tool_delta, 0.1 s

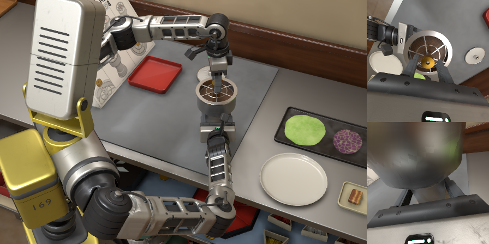R 69 1168 1192, 0 17 98, 100 0 0, 74. L 69 1023 1190, 0 100 0, -7 0 100, 46. Base. Camera 1250, -2 71 71, 100 3 0

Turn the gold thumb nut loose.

R500500500500500500490 L500500500500500500500 B500500500
